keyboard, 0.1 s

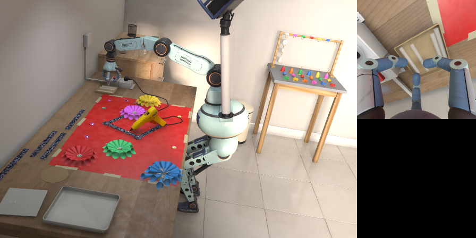R -351 916 2229, 0 100 0, -90 0 -44, 34, tips 0 -28 133, 20 12 133, -20 11 133. Base. Camera 1722, 6 45 89, 99 -13 0

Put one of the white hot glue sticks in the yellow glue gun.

> x4 thumb 0 1 0
